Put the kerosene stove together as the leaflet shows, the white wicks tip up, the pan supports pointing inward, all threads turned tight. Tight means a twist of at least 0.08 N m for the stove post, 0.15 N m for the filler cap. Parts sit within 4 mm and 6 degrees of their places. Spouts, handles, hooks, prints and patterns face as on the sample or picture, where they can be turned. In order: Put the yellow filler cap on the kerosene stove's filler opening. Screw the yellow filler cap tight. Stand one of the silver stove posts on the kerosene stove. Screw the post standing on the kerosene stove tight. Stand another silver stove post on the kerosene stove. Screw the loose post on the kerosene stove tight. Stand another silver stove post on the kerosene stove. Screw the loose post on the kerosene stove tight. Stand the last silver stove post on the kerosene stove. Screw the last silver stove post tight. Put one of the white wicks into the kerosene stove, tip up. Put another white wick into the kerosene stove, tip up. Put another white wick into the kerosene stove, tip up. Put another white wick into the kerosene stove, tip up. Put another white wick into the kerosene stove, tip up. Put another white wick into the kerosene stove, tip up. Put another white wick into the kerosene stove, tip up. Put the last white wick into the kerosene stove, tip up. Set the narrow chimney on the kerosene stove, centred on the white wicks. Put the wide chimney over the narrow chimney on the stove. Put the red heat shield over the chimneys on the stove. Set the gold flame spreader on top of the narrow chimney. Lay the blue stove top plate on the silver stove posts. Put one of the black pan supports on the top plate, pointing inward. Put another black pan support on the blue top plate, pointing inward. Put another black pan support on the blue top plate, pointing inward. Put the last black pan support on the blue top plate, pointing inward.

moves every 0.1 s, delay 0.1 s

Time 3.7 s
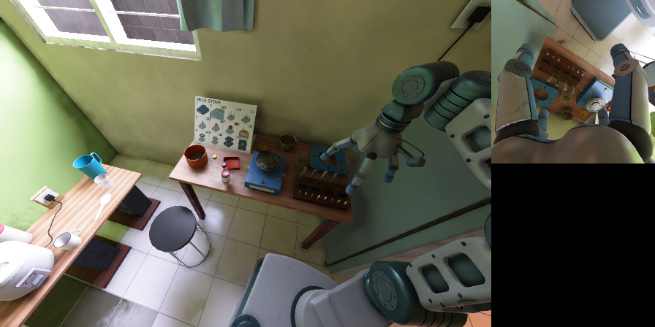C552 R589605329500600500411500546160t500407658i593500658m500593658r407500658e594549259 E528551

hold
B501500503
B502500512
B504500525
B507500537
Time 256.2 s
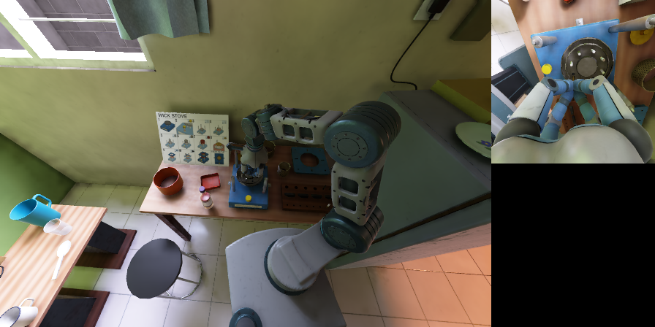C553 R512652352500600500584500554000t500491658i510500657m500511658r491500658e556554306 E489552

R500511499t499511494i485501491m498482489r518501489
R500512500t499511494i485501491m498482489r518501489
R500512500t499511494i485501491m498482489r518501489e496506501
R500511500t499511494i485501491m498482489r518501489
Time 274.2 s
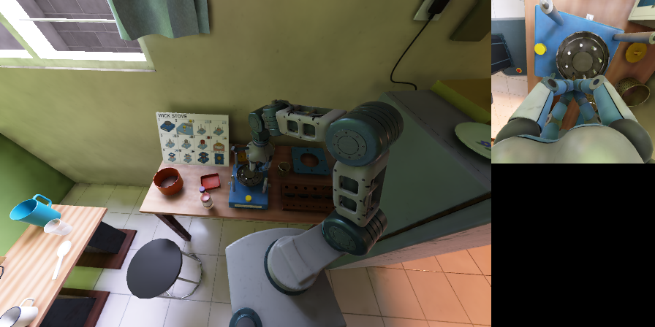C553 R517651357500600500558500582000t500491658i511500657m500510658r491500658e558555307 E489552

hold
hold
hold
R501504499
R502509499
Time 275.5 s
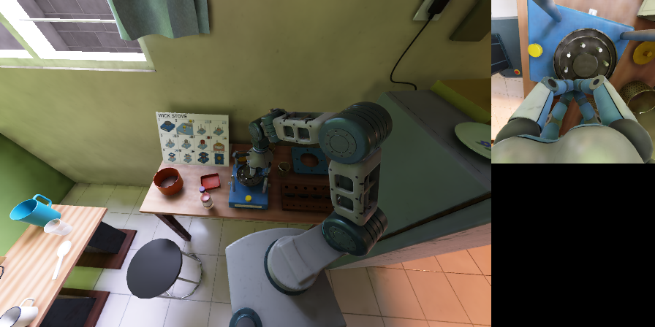C553 R518660357500600500558500582000t500491658i511500657m500510658r491500658e555557310 E489552

R499515500i478501486m499475484r524501484
R499513500m499475484r524501484
Ri479501486m499475484
hold
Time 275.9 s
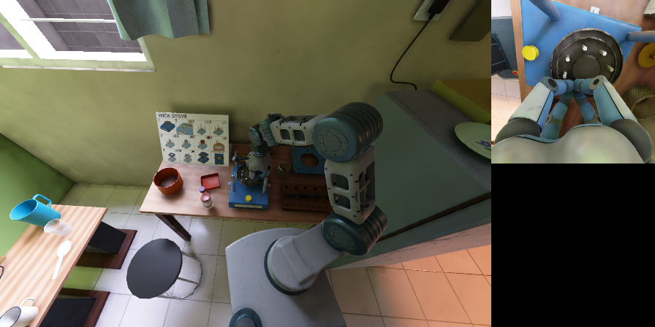C553 R517666357500600500558500582000t500491658i510500657m500510658r492500658e554558312 E489552

R500503500
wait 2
Rt500508496i489500494m499487493r512500493
R500502500t500500501i500500501m500501500r499500500
R500500500t500498500i502500500m500502500r498500500
R500498500t500496500i504500500m500504500r496500500
R501490500t500489499i511500500m500510499r489500500e504500494
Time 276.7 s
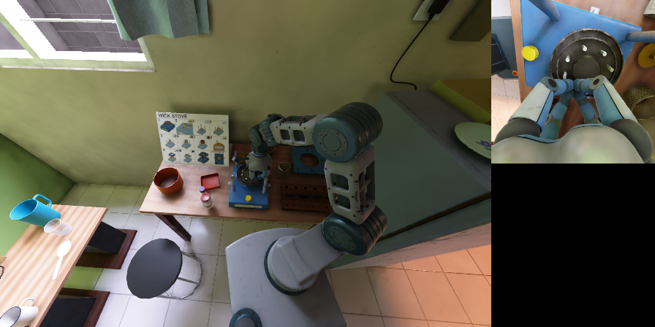C553 R517665357500600500558500582003t500490659i511500657m500512659r490500658e554558312 E489552

R501479500t500488499i514500500m500511499r487500500
R506469503500503500500t500492499i508500500m500507499r490500499
R509466506500505500500t500498500i502500500m500502500r496500500
R508477505500504500500i498500500m500499500
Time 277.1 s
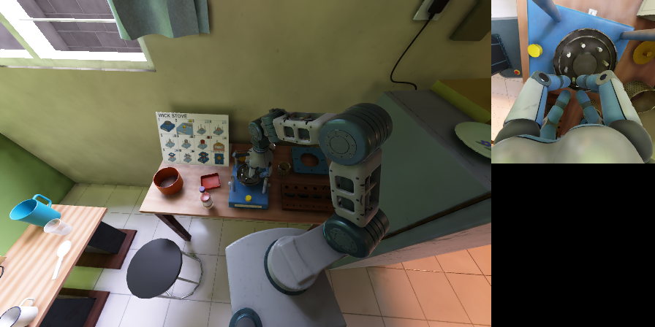C553 R518657358500600500559500581024t500479657i523500657m500521658r479500658e557556309 E489552

Rr501500500
hold
hold
hold
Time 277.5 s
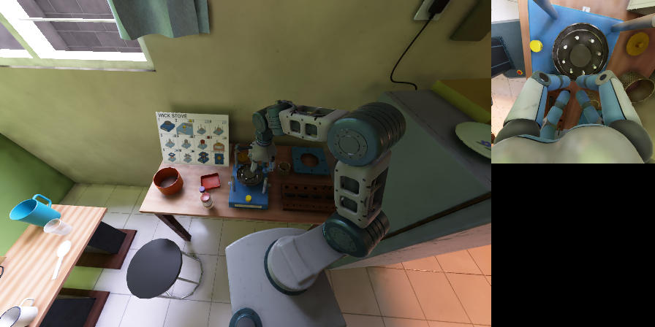C553 R520652359500600500562500579022t500479657i521500657m500521658r479500657e559555307 E489552

R501490501500501500500t500488500i512500500m500512500r488500500
R504480503500503500500t500476500i524500500m500524500r477500500
R511474507500504500500t500474500i526500500m500526500r474500500
R519473512500505500500
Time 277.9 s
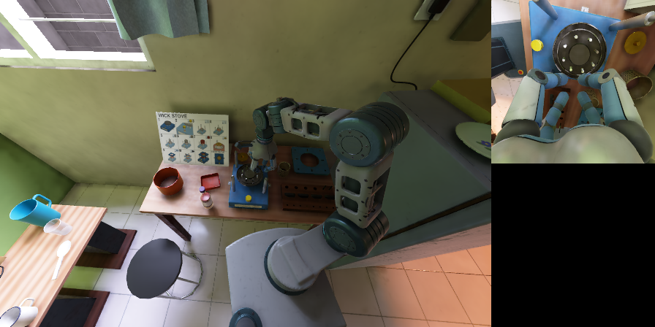C553 R521648359500600500563500577042t500469658i530500657m500530658r470500658e560554306 E489552

R529479518500506500500
R538488523500507500500
R543500526500507500500
R543509527500507500500
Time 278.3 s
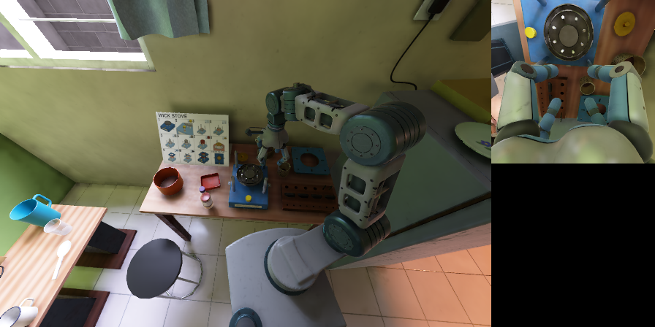C553 R532639367500600500570500572077t500452658i548500657m500548658r452500658e565553306 E489552

R539522524500507499500
R534532521500507499500e506514519
R526542516501507499500
R518547511501507500500
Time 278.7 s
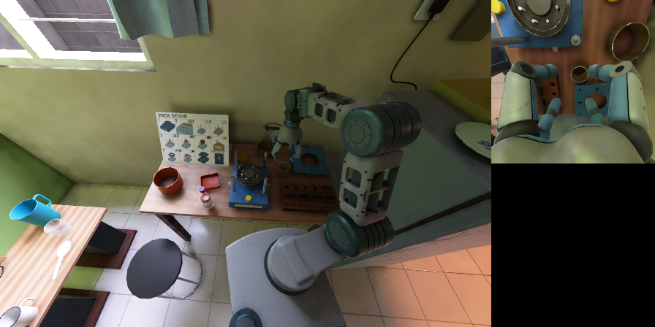C553 R549647377500600499577501564078t500451658i548500657m500548658r451500657e568557312 E489552

R510548506501506500500
R505544503501506500500
R502534501501505500500
R500523500
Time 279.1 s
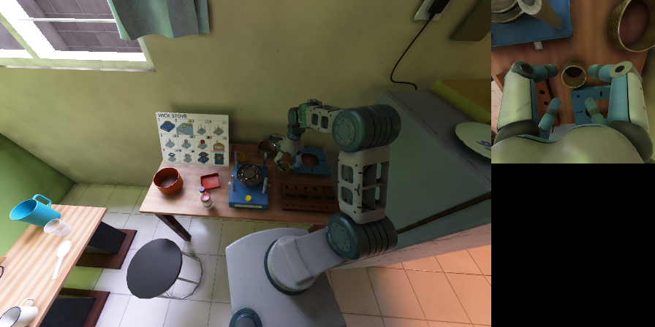C553 R554667380500600500582500557078t500451658i548500657m500548658r451500657e568563321 E489552

R500512500500501500500
hold
hold
hold
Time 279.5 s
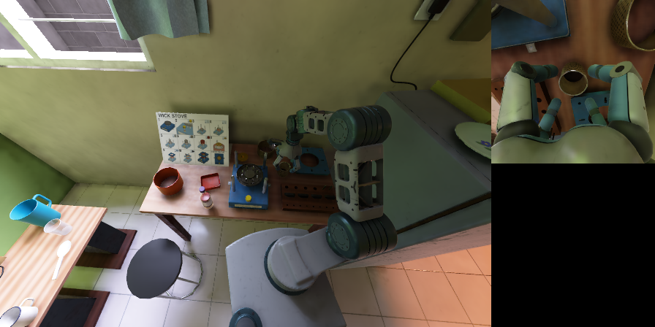C553 R554673381500600500584500554078t500451658i548500657m500548658r451500657e568566324 E489552

R500506500t500505500i495500500m500494500r505500500
R500514500
R500518500t500505500r505500500
R499517500t500505500i495500500m500494500r505500500
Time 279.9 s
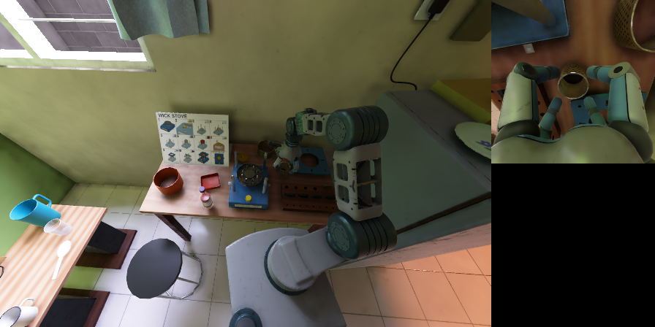C553 R554677381500600500584500554069t500455658i545500657m500544658r455500658e567567325 E489552

R499513500t500505500i495500500m500494500r505500500e499508504
R500509500t500505500i495500500m500494500r505500500e500506501
Rt500505500i495500500m500494500r505500500
Rt500502500i495500500m500494500r505500500
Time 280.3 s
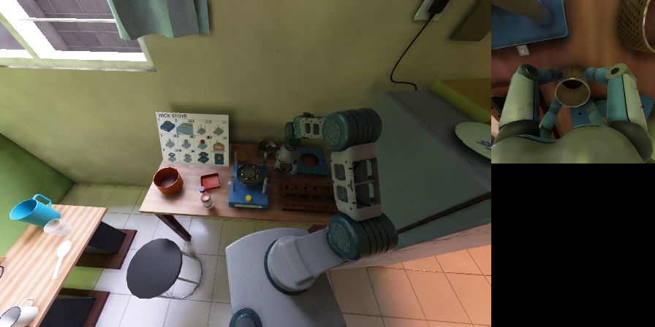C553 R554681381500600500584500554058t500461658i540500657m500538658r460500657e567569327 E489552

Rt500500499i495500500m500499500r501500500
Rt500504499i497500499m500494498r504500499
R500500500t500510497i489500496m500486495r513500496
R500498500t500515496i481500493m500478492r521500493
R499491500t500516495i479500492m500476491r523500492
R499481500
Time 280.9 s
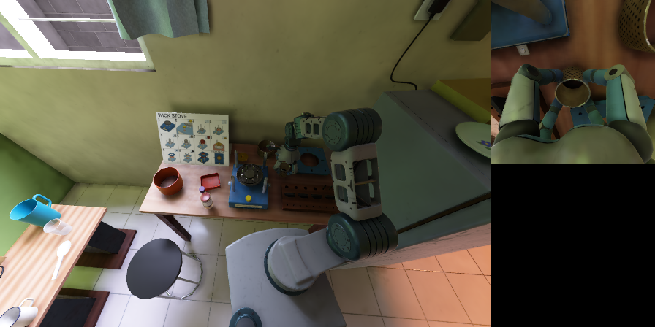C553 R554681380500600500584500554055t500462657i537500657m500536658r463500657e567569327 E489552

R499469499
R498459497
R494451492
R490449487
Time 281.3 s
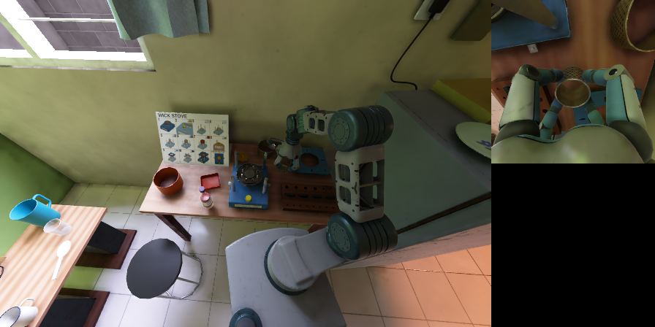C553 R554669380500600500584500554054t500463657i536500657m500536658r463500657e568564322 E489552

R485456480
R479466474
R471478468
R464488465
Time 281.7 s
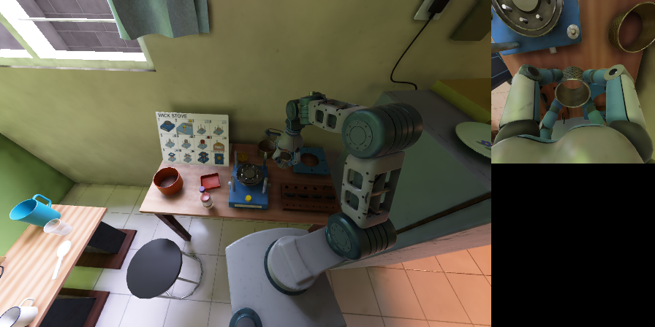C553 R548651372500600500584500554054t500463657i536500657m500536658r463500657e568555309 E489552

R456493471
R449493481e485501497
R445494494
R447497502
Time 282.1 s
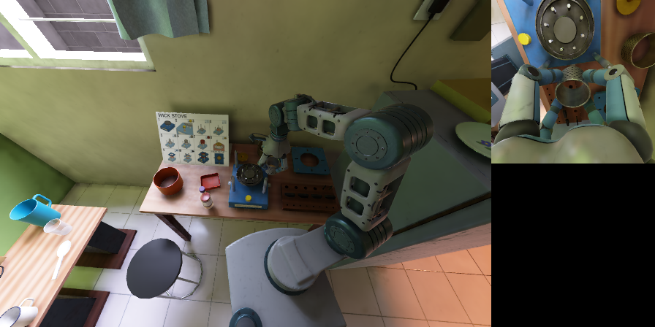C553 R530647360500600500584500554054t500463657i536500657m500536658r463500657e564553303 E489552

R454504506
R465510506
R479513503
R490513502
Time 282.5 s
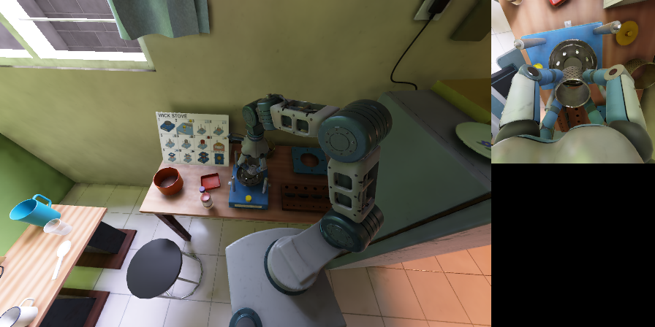C553 R511648361501600499584500554054t500463657i536500657m500536658r463500657e554556311 E489552

R498509501
R500504500
hold
R500500500
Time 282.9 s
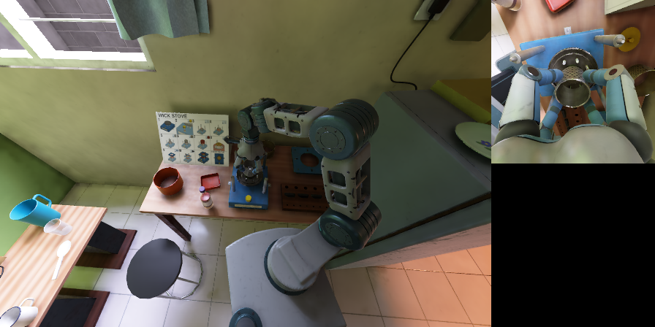C553 R508652362500600500584500554054t500463657i536500657m500536658r463500657e552557313 E489552

hold
R500500500
hold
R500501500
R501503500
R501507501
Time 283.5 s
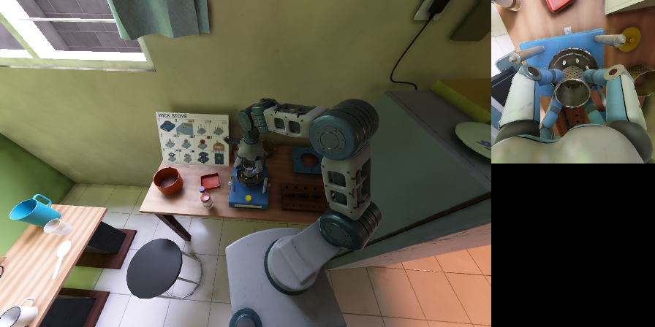C553 R508652362500600500584500554054t500463657i536500657m500536658r463500657e552557313 E489552

R501512500
R500513500
R500509500
R500506500
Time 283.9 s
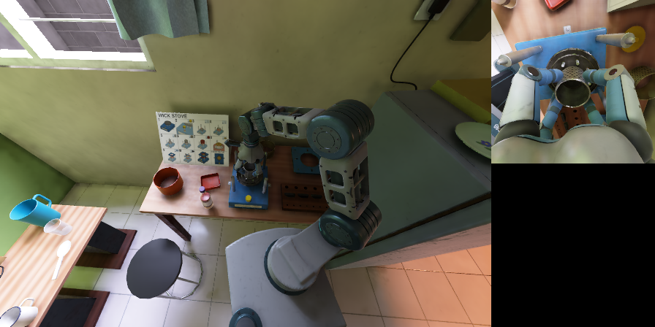C553 R509657362500600500584500554054t500463657i536500657m500536658r463500657e551558314 E489552

R500506500
R500504500
hold
hold
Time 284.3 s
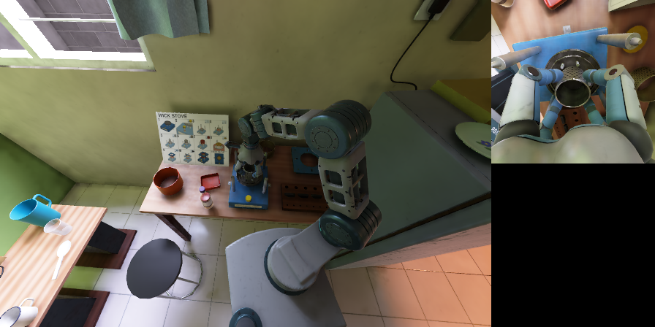C553 R508659362500600500584500554054t500463657i536500657m500536658r463500657e550559315 E489552

Rt500507498i490500497m500488496r511500496
Rt500499500i501500500m500499500r501500500
Rt500498500i502500500m500502500r498500500
Rt500496500i504500500m500504500r496500500
Rt500490500i510500500m500512500r490500500
Rt500477500i522500500m500525499r477500500
Rt500474500i528500500m500529499r473500500
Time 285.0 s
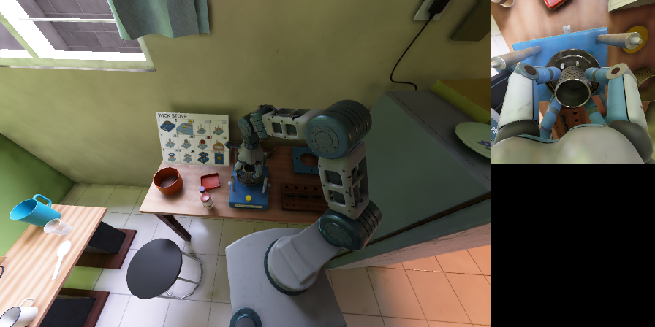C553 R509659362500600500584500554069t500455658i543500657m500543658r456500658e550559315 E489552

Ri522500500m500521499
hold
hold
hold
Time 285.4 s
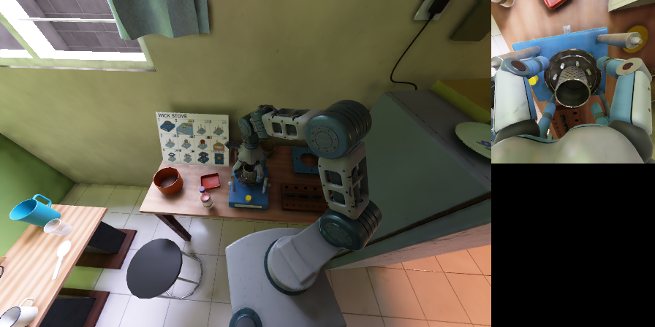C553 R509659362500600500584500554117t500432657i568500657m500568657r432500658e550559315 E489552

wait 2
R500499500
R500493500
R500484500
R501475502
R502468505500499500500
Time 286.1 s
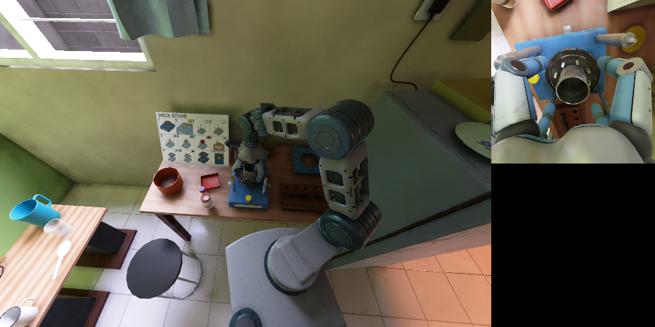C553 R509656362500600500584500554117t500432657i568500657m500568657r432500658e551558314 E489552

R506467513
R511472523500498500500
R516481534500498500500
R519489543500498499500e499511523
